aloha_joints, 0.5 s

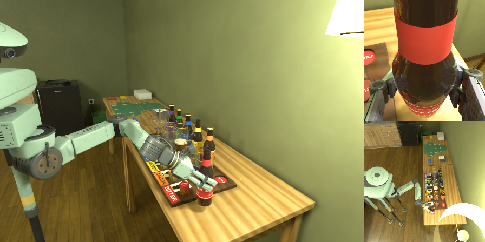R joints -48 92 83 126 137 76 -75, 799 -132 144, 82 -12 -57, -15 -99 1, 57. Torso joints 595. Base. Camera 504 -740 602, 28 90 -33, 96 -29 2
[-0.834, 1.611, 1.447, 2.200, 2.390, 1.331, -1.312, 0.48, 0.595, 0.000, 0.000, 0.000]

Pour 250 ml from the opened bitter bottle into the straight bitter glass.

[-0.872, 1.616, 1.430, 2.273, 2.383, 1.396, -1.358, 0.40, 0.595, 0.000, 0.000, 0.000]
